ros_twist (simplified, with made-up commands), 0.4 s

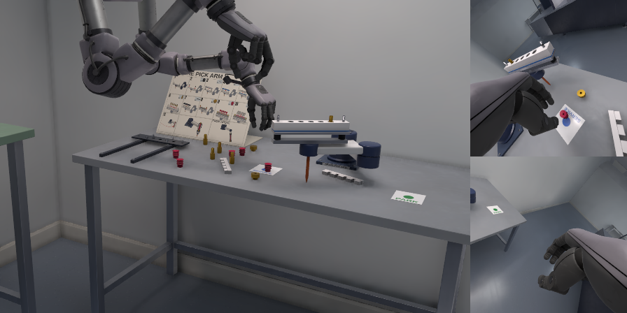R 480 -321 409, 1 1 -100, 100 -1 1, 32, tips 15 23 124, 23 71 125, 5 71 125, -11 40 66, -27 37 59. L 417 265 157, 0 0 -100, -82 57 0, 25, tips 15 -27 124, 22 -67 126, 5 -67 125, -11 -40 66, -27 -38 59. Base. Camera 691 -1491 564, -19 94 -28, 98 21 3

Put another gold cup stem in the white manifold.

right_twist: {linear: {x: 0.000, y: 0.000, z: 0.000}, angular: {x: 0.00, y: 0.00, z: 0.00}}
right_gripper: {position: 0.032}
right_thumb: {thumb_x: 0.000, thumb_y: 0.000, thumb_z: 0.000}
right_index: {index_x: 0.000, index_y: 0.000, index_z: 0.000}
right_middle: {middle_x: 0.000, middle_y: 0.000, middle_z: 0.000}
right_ring: {ring_x: 0.000, ring_y: 0.000, ring_z: 0.000}
right_little: {little_x: 0.000, little_y: 0.000, little_z: 0.000}
left_twist: {linear: {x: -0.183, y: 0.070, z: -0.128}, angular: {x: 0.00, y: 0.00, z: 0.00}}
left_gripper: {position: 0.024}
left_thumb: {thumb_x: 0.000, thumb_y: 0.000, thumb_z: 0.000}
left_index: {index_x: 0.000, index_y: 0.000, index_z: 0.000}
left_middle: {middle_x: 0.000, middle_y: 0.000, middle_z: 0.000}
left_ring: {ring_x: 0.000, ring_y: 0.000, ring_z: 0.000}
left_little: {little_x: 0.000, little_y: 0.000, little_z: 0.000}
cmd_vel: {linear: {x: 0.000, y: 0.000}, angular: {z: 0.000}}
